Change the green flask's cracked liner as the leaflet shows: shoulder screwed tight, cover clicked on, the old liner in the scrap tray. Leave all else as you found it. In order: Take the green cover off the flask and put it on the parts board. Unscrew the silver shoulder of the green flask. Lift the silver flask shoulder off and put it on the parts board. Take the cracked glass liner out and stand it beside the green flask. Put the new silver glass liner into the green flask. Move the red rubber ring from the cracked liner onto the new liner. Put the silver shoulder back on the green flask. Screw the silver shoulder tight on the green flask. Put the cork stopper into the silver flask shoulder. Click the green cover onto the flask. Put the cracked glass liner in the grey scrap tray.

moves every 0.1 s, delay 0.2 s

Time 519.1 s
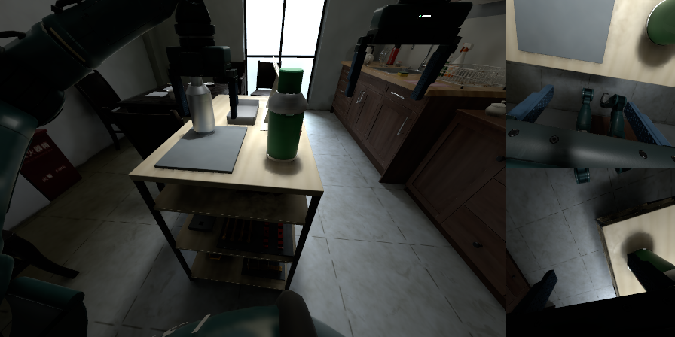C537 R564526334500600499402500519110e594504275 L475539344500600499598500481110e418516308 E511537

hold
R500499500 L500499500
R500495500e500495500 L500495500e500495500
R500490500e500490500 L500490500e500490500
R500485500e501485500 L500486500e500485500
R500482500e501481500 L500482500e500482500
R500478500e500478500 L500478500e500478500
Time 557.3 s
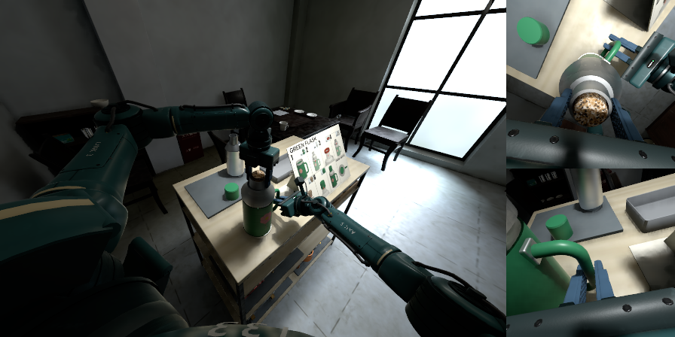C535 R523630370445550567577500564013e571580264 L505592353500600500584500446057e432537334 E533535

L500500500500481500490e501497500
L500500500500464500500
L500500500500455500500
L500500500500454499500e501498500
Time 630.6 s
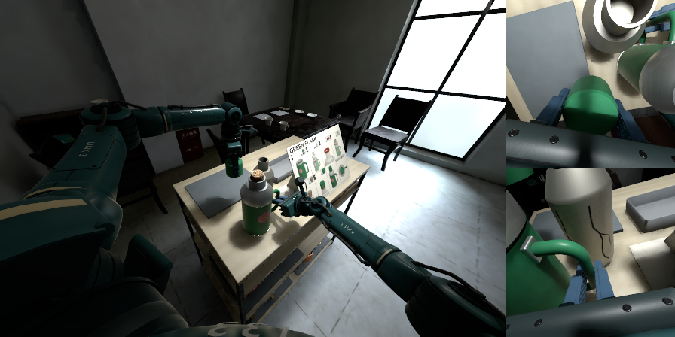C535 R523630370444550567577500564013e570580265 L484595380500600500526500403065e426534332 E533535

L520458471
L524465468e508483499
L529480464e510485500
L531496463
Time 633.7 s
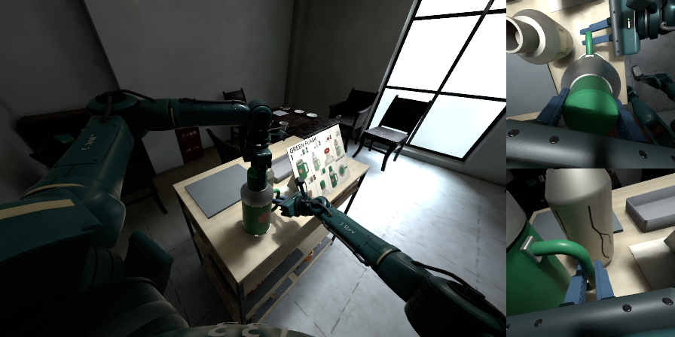C535 R523630371445550567577500564013e570580265 L504592355500600500526500404065e432532334 E533535

L500498501
hold
hold
R500500500500500500531 L500499500
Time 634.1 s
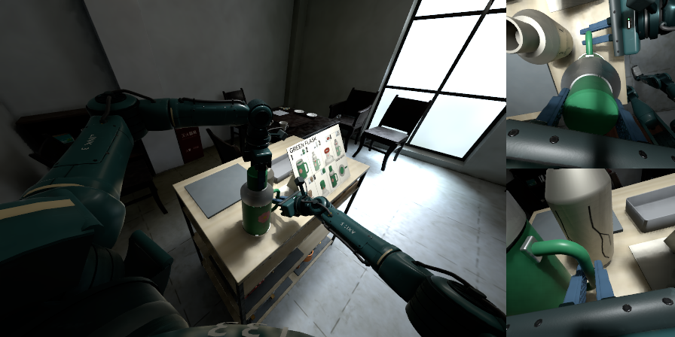C535 R523630370445550567577500564013e571580265 L504592354500600500526500404065e432532334 E533535

L500501500500500500519
hold
hold
hold
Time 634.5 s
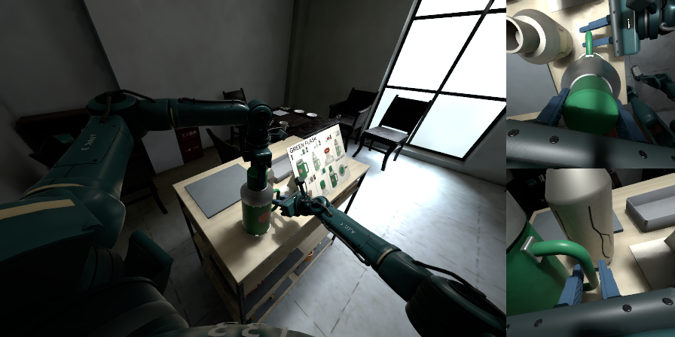C535 R523630370445550567577500564032e571580265 L504592354500600500527500404065e432532334 E533535

hold
hold
hold
hold
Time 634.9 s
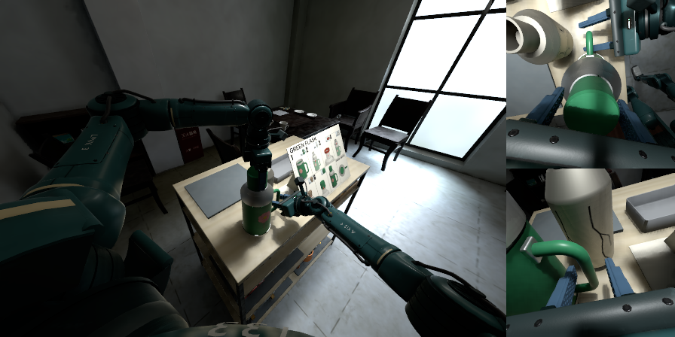C535 R523630370445550567577500564044e571580265 L504592354500600500527500404084e432532334 E533535

R509491491 L500486500
R519482480 L500471501500500499496
R527478470 L502461504501501497500
R528477465500500500540 L501461509501501494500e494488495
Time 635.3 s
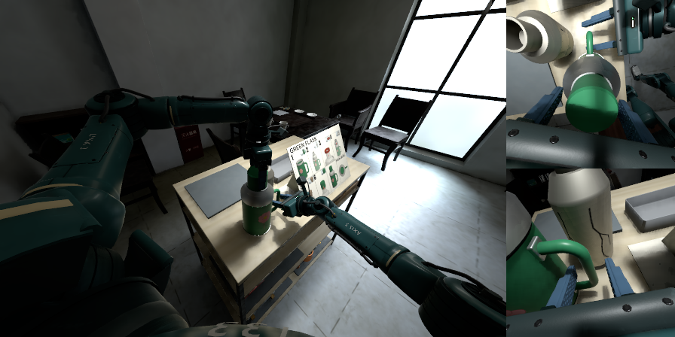C535 R527626366445550567577500564044e581577262 L504586355500600500527500404084e432530333 E533535

R529479461500500500540 L498470518502502489500
R529482460500499500540 L496482526502503485500
R524486464500499500540 L495492530502504483500
R518490472500499500540 L494498530503503483500
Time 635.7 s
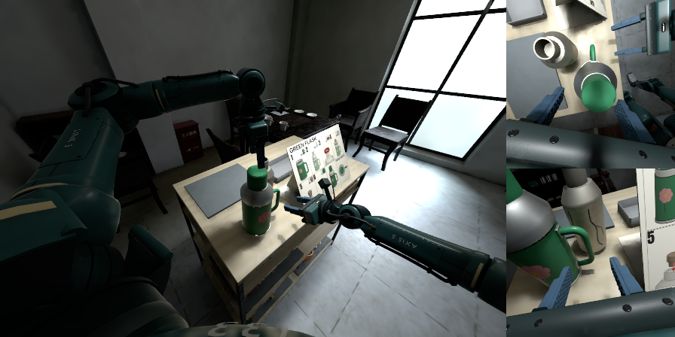C535 R539617350445550567577500563068e603564252 L504573362516599502523498403080e427528331 E533535

R510494484500500500533 L492503531504503483500
L492507530504503483500
L493512528504503483500
L496517525504503483500
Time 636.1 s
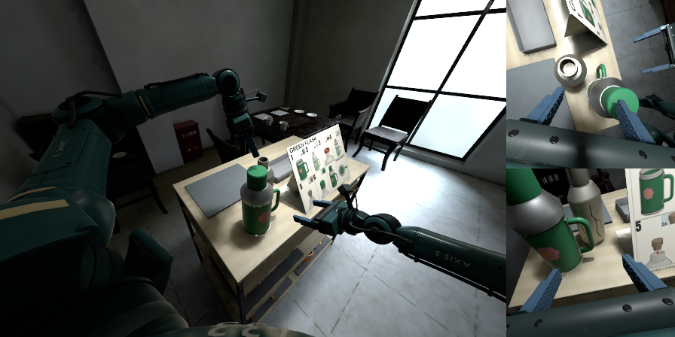C535 R544615342445550567577500563099e610559246 L501573374537593504518497402080e420533329 E533535

L500521521504503483500
L502523518504503484500
L504522514504502486500
L506518508503501489500
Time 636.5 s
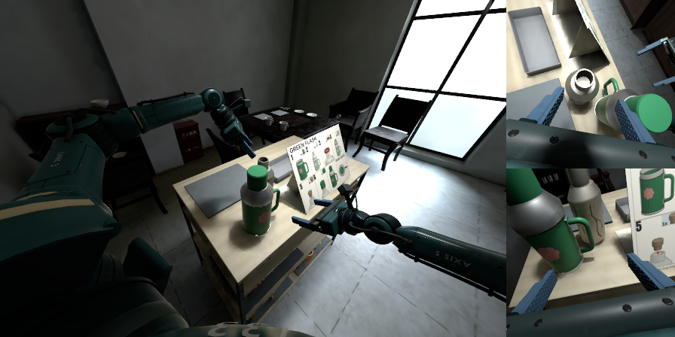C535 R544615342445550567577500563110e610559246 L500582385562578507513499401080e414542327 E533535

L504511504502501493500
hold
hold
hold
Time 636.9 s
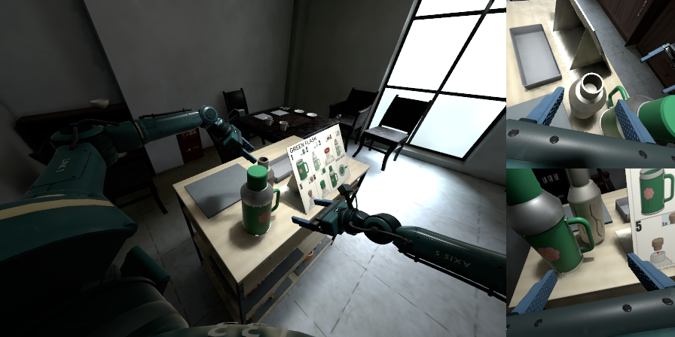C535 R544615342445550567577500563110e610559246 L502587387571570508511500401080e413545326 E533535

L509508500500500500481e505499504
L518517501e512500509
L524521502
L523521503500500501491
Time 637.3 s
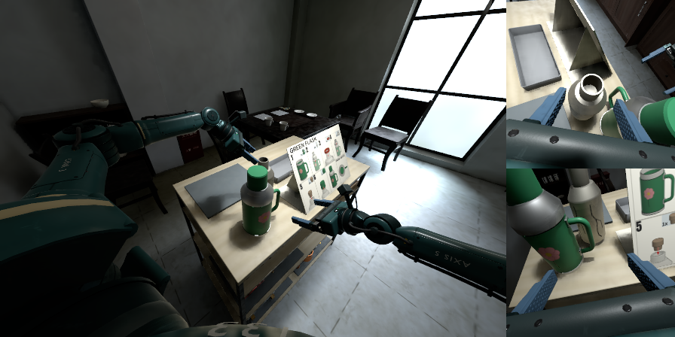C535 R544615342445550567577500563110e610559246 L506591387571570508511500401066e416546328 E533535

L519518502
L514513502
L507507501
hold
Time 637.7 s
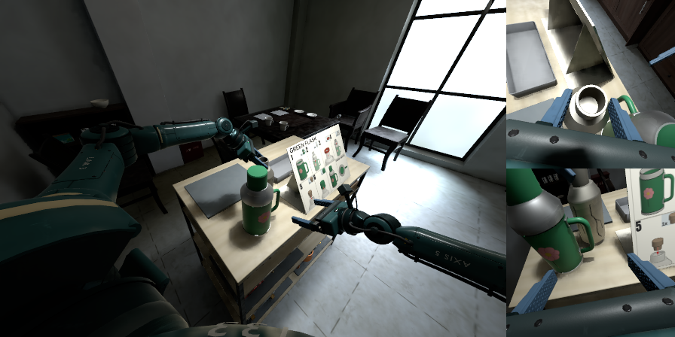C535 R544615342445550567577500563110e610559246 L514598388570571508511500401057e423548331 E533535

hold
L500500500500500500460
L500500500500500500460
L500500500500500500460
L500500500500500500460
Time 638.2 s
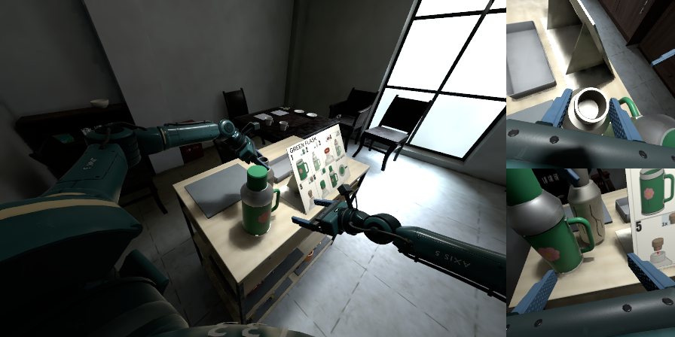C535 R544615342445550567577500563110e610559246 L515599388570571508511500401052e423548332 E533535

L500500500500500500490
L500500500500500500490
L500500500500500500490
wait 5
L497486503500497500500
L493473509500494500500
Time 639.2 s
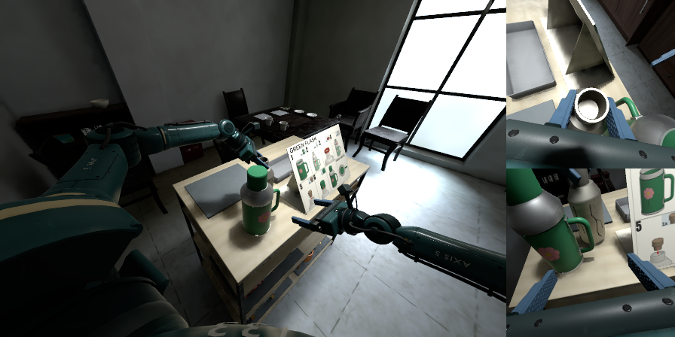C535 R544615342445550567577500563110e610559246 L515599388570571508511500401044e423548332 E533535

L484466521501489499500
L474470532500484499500
L468475540500483499500e496491498
L468480542500484499500e501492500
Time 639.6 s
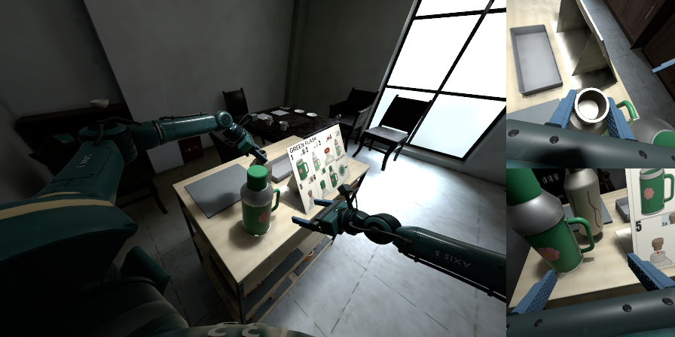C535 R544615342445550567577500563110e610559246 L509589394568571516523500403044e420544330 E533535

L467484543501484500500e505494503
L467487543501484500500e508496504
L468491541501483500500e510494505
L470496537500482500500
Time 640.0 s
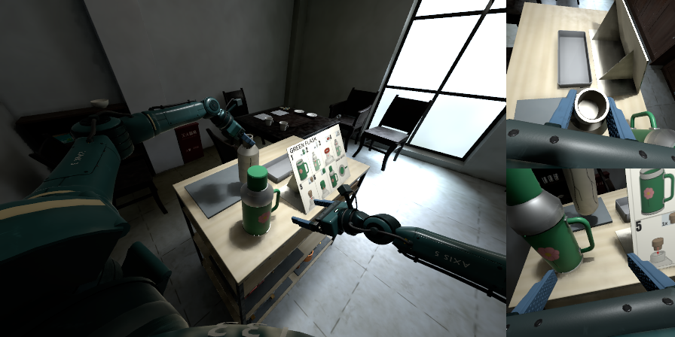C535 R544615342445550567577500563110e610560246 L495581413562571532546500411044e422542331 E533535

L479499527500484499500
L488502516500488499500
L495502506500493500500
hold
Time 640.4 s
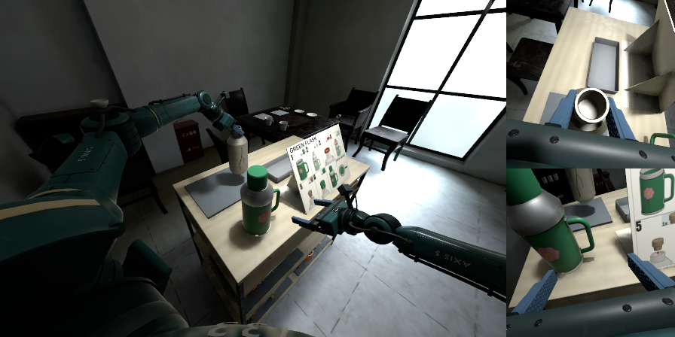C535 R544615342445550567577500563110e610559246 L485580427553571546566500425044e425541332 E533535

hold
hold
hold
B504497500
B512491500
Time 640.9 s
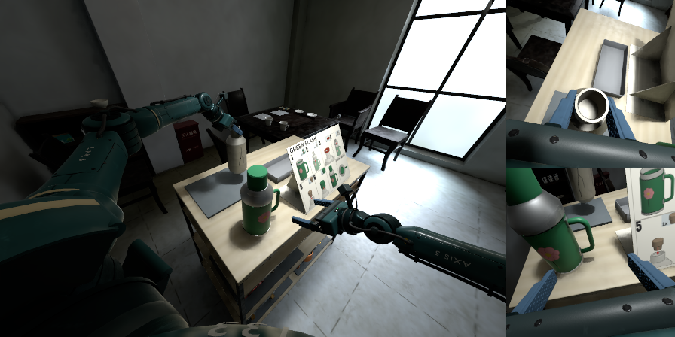C535 R544615342445550567577500563110e610559246 L484580428551571548569500427044e425541332 E533535

B521483500
B529477500
B536472500
B540469501
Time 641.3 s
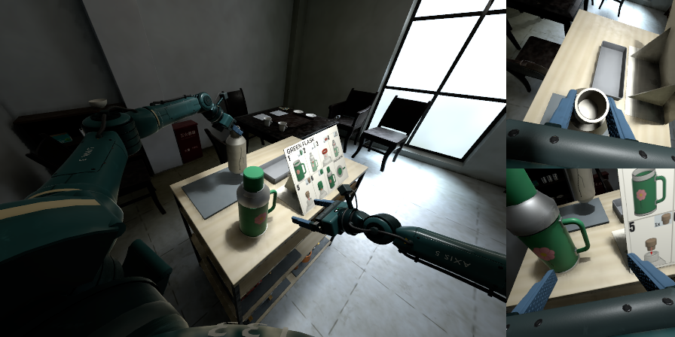C535 R544615342445550567577500563110e613559247 L484580428552571548569500427044e428541333 E533535

B542466501
B543466500
B543466500
B540469501
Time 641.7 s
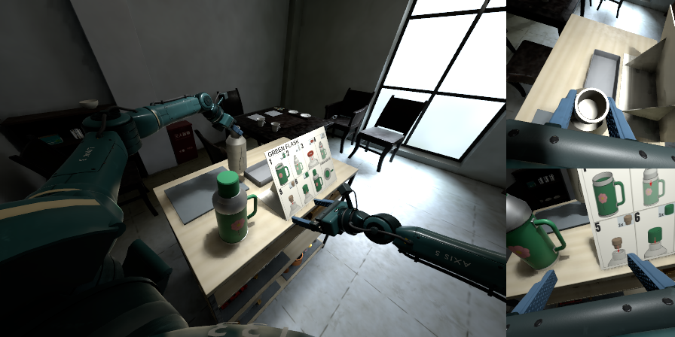C535 R544615342445550567577500563110e613559247 L484581428551571548569500427044e429541333 E533535

B536472501
R499499499 B530477500
B522482500
B514489500
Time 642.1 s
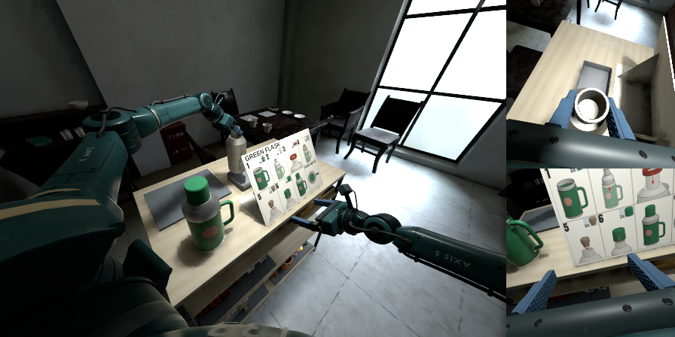C535 R544615342445550567577500563110e610559246 L484581428551571548569500427044e425541332 E533535

hold
hold
hold
hold
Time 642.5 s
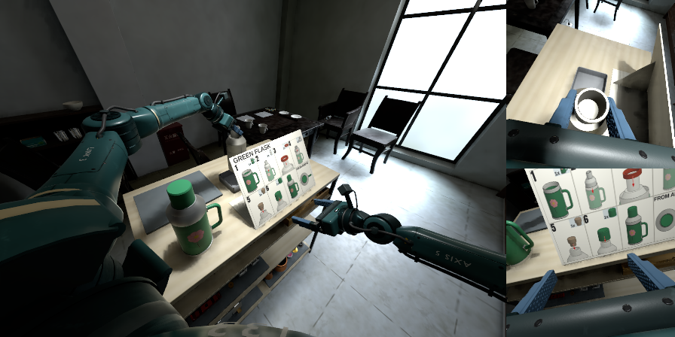C535 R544615342445550567577500564110e610559246 L484581428551571548569500427044e425541332 E533535

hold
L501499500
hold
hold
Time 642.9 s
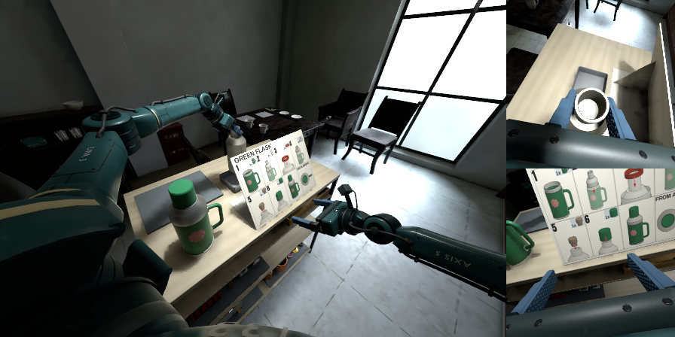C535 R544615342445550567577500563110e610559246 L484580428551571548569500427044e425541332 E533535

hold
L500511500
L501523500
L501529500
L501527499
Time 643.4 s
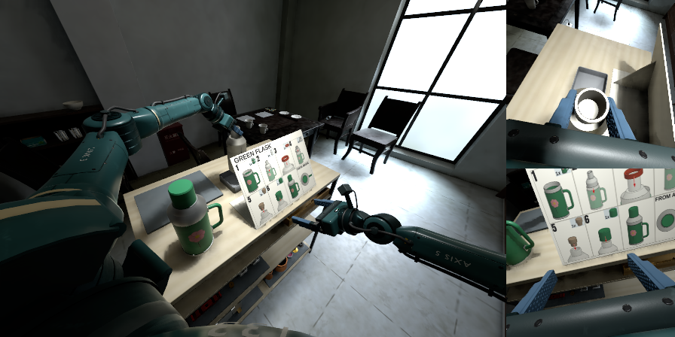C535 R544615342445550567577500563110e610559246 L484584428551571548569500427044e426543333 E533535

L500521499
L500514500
L500510500
L500509499
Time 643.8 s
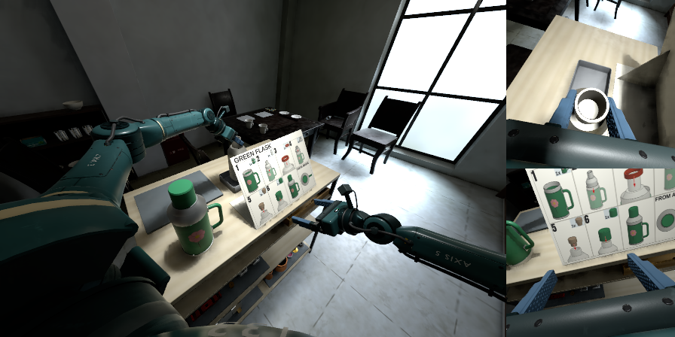C535 R544615342445550567577500563110e610559246 L484594428552571548569500427044e426546333 E533535

L500505499
hold
hold
L499501500
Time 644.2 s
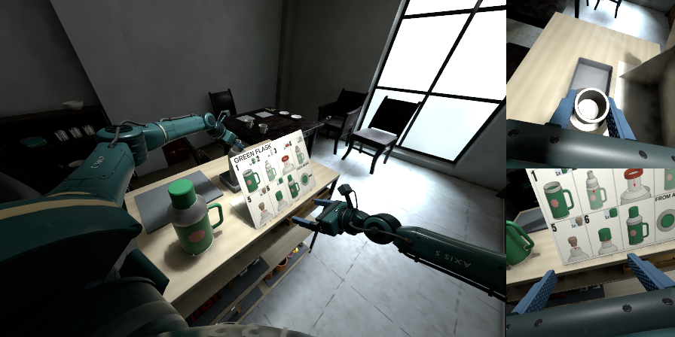C535 R544615342445550567577500563110e610559246 L485598428551571549569500427044e427548333 E533535

hold
L499500500
L500500500500500500519
hold
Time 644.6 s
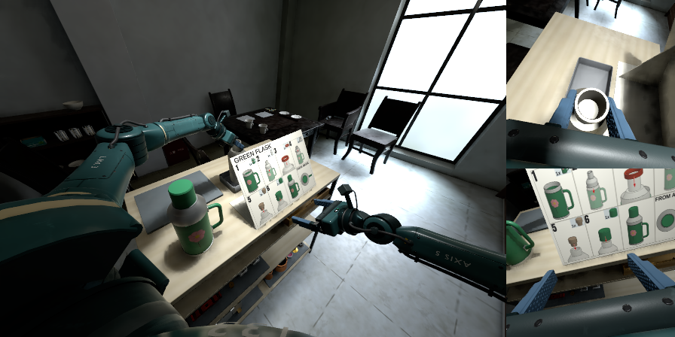C535 R544615342445550567577500563110e610559246 L485598428552570549569500427044e427548333 E533535

hold
hold
L500499500
hold
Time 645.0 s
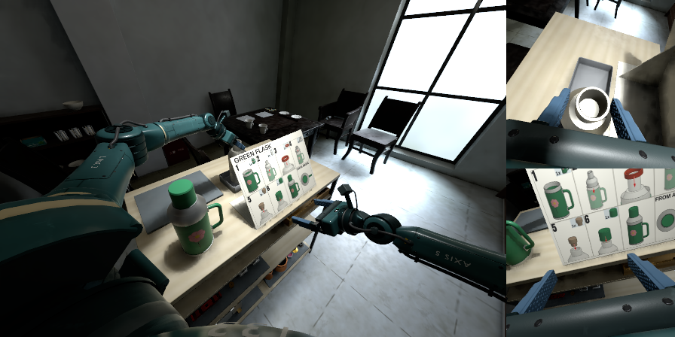C535 R544615342445550567577500563110e610559246 L484598428552570549569500427063e427548333 E533535

hold
hold
L492489492
L482477484500500500540
L473468479500500500540e466484482
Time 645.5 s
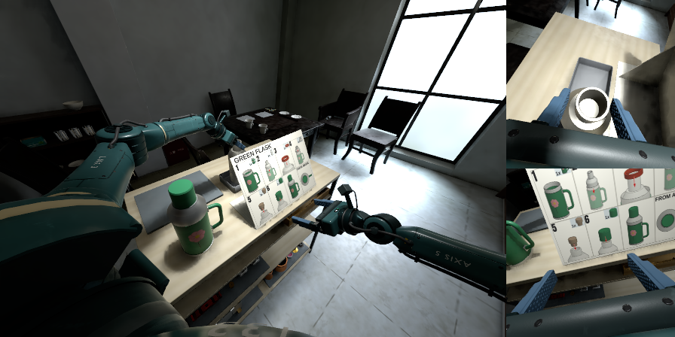C535 R544615342445550567577500563110e610559246 L484597428552571548569500427063e424547332 E533535

L468467479500500500540e466485480
L461470483499500500536
L456476488
L459480492
